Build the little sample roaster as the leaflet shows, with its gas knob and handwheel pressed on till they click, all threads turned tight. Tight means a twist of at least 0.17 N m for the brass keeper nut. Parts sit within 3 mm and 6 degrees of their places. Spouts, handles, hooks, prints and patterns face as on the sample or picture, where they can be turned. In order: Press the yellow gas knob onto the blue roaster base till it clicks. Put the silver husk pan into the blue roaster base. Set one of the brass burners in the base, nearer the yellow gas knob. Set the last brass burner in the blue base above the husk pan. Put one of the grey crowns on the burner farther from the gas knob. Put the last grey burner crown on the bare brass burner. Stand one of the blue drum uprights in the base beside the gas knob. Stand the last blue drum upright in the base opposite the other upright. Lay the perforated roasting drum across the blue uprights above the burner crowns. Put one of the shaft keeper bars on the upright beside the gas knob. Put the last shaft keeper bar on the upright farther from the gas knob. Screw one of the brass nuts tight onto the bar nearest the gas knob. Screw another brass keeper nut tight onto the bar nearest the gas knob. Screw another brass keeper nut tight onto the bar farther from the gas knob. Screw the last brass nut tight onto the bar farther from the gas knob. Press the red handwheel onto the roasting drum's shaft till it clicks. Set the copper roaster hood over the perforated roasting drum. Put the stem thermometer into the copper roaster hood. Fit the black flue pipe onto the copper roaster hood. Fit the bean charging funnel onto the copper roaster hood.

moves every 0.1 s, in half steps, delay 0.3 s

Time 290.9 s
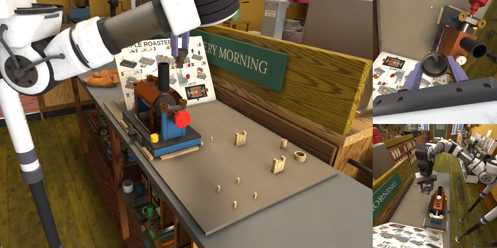C527 R499554476501600499450500414054e514506388

R463520501e501506515
R487516499e503512508
hold
hold
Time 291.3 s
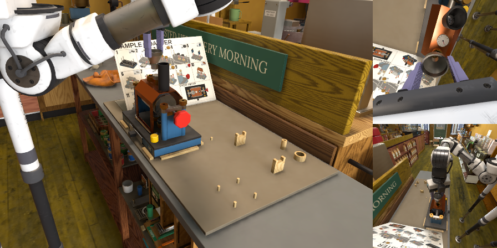C527 R477556475501600499450500413054e512502392

hold
R502502501
R501508503500502500500
R501510503
R500512500
